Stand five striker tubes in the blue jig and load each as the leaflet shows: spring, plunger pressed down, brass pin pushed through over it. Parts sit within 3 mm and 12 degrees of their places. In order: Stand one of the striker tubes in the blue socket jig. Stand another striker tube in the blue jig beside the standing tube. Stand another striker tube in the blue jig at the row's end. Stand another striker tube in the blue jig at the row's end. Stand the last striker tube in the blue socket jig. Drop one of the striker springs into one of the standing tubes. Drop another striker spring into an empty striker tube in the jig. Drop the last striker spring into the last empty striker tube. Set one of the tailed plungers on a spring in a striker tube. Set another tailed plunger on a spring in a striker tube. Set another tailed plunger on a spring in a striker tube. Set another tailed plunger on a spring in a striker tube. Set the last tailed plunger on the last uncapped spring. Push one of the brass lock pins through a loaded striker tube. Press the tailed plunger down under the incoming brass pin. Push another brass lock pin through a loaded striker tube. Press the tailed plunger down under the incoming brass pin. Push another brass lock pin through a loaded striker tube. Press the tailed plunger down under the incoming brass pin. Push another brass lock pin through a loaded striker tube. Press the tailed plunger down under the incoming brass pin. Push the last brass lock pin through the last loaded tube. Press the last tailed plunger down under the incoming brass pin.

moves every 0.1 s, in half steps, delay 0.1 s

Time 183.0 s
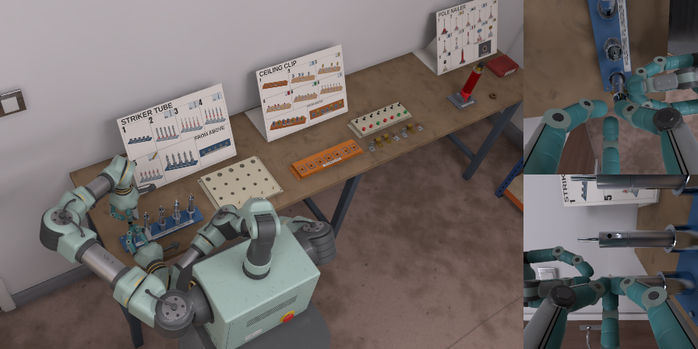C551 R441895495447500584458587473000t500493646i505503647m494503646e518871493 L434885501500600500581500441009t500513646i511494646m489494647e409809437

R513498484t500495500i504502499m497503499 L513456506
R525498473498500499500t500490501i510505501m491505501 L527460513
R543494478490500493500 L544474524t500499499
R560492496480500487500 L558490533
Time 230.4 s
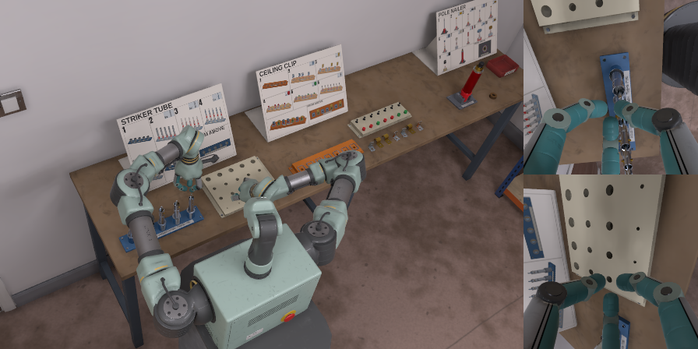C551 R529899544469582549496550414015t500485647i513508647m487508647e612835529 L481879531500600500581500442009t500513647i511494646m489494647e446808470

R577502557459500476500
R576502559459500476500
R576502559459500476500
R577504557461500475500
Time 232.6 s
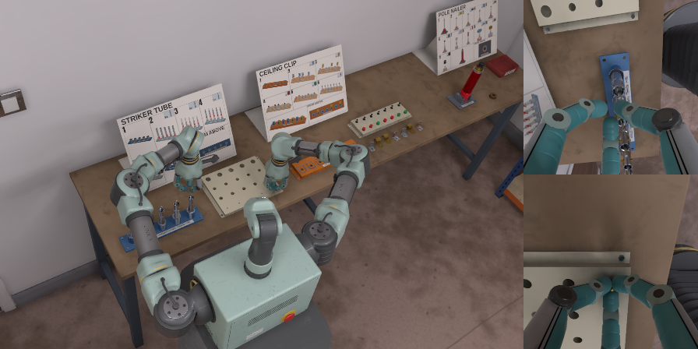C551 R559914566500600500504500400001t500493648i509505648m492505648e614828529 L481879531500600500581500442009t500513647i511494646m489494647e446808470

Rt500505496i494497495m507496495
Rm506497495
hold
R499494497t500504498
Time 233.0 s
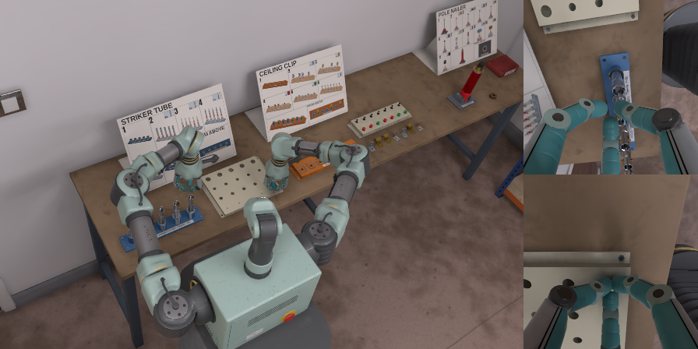C551 R559914566500600500504500400000t500493646i508504647m493504647e614828529 L481879531500600500581500442009t500513647i511494646m489494647e446808470

R500480496
R500466496
R496452495502500501500
R489448491505500503500
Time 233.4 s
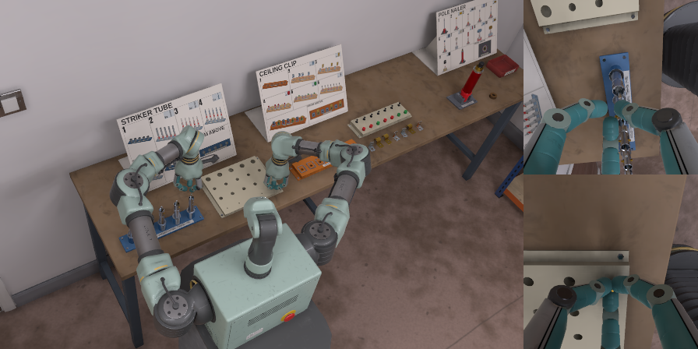C551 R559912566500600500504500400000t500493646i508504646m493504646e614827529 L481879531500600500581500442009t500513647i511494646m489494647e446808470

R471456474515500510500
R452470460526500515500
R438482445533500519500
R431486441535500523500
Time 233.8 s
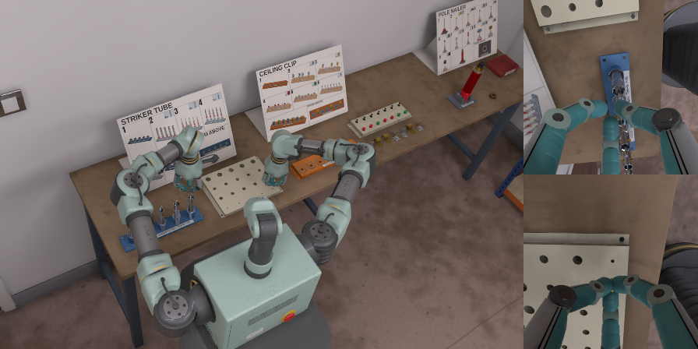C551 R555905563495600508504508400000t500494646i508504646m493504646e618824528 L481879531500600500581500442009t500513647i511494646m489494647e446808470

R429486437539500525500
R429486437539500525500
R426486438539500525500
R425488439539500525500
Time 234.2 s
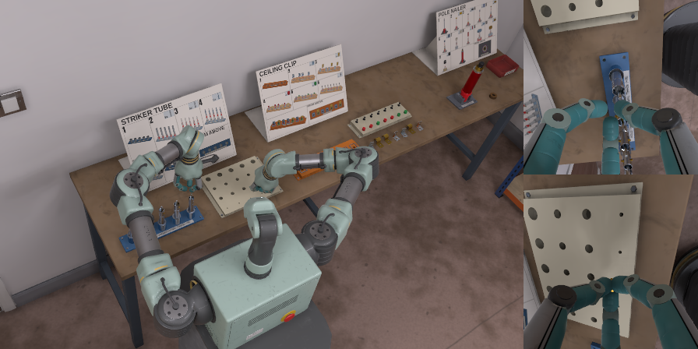C551 R542903553482594530501531405000t500494646i508504646m493504646e620827527 L481879531500600500581500442009t500513647i511494646m489494647e446808470

R427488440539500525500
R429488440540500526500
R432486444540500526500
R433486445540500526500
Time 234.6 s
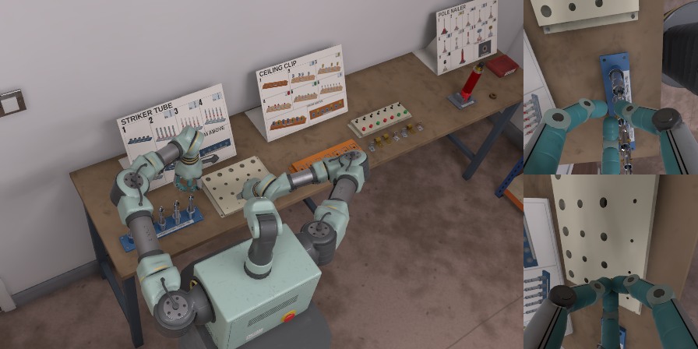C551 R529901544469580551495552415000t500494646i508504646m493504646e613834529 L481879531500600500581500442009t500513647i511494646m489494647e446808470

R436486449539500525500
R438488448539500525500
R437488450539500525500e428590486
R437488450540500526500e426592478
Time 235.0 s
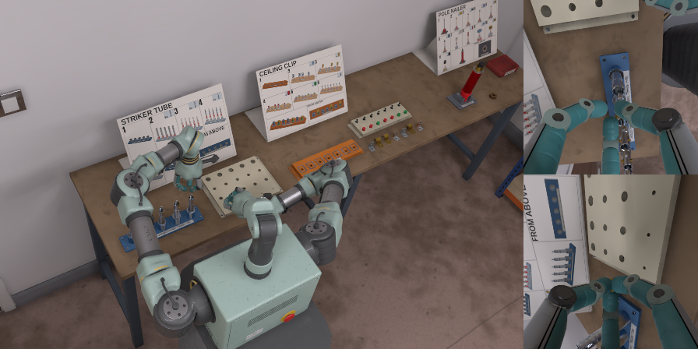C551 R517898535458560568486570430000t500494646i508504646m493504646e602849529 L481879531500600500581500442009t500513647i511494646m489494647e446808470

R437488450540500526500e426590471
R439490451540500526500e429586466 L499500497
R440490456539500525500e429574466 L499508497
R439492463538500522500m506498497e430560469 L499516497
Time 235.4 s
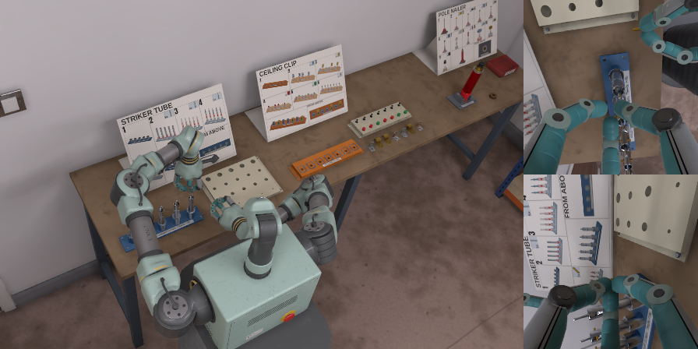C551 R506896527450535579473581448000t500494646i508504646m493504646e589866524 L481879531500600500581500442009t500513647i511494646m489494647e447808470

R440496471535500520500e432546473 L500522496
R443498477531500518500 L500520496
R453500484525500516500 L500520496
R464498489518500512500 L499516497
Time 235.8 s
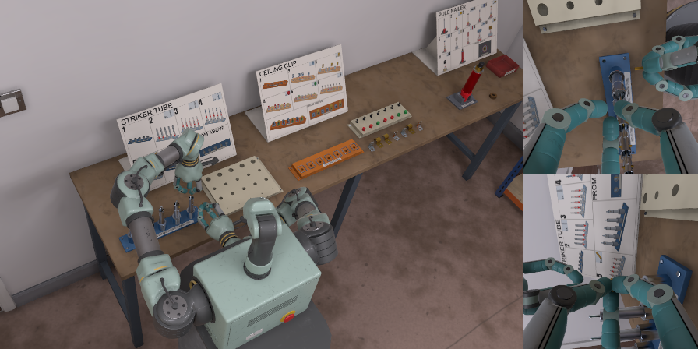C551 R495895522447510584462586466000t500494646i508504646m493504646e577876518 L481882531500600500581500442009t500513647i511494646m489494647e447810471

R481498492 L499512497
R492498495505498503500 Lt500501500
hold
hold
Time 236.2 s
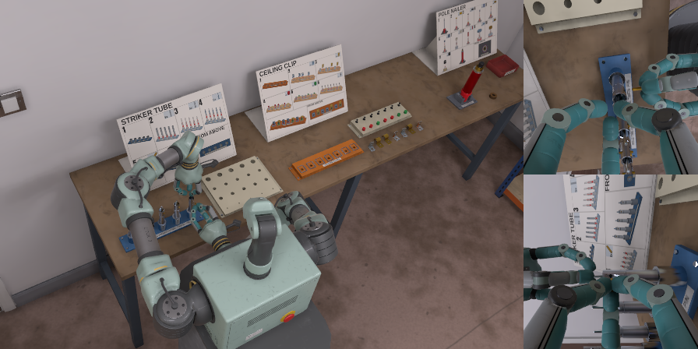C551 R491894521447500585458586473000t500494646i508504646m493504646e572878516 L481885531500600500581500442009t500512646i511494646m489494647e447812471

hold
R500496500
R500494500
R499494502
R498496503
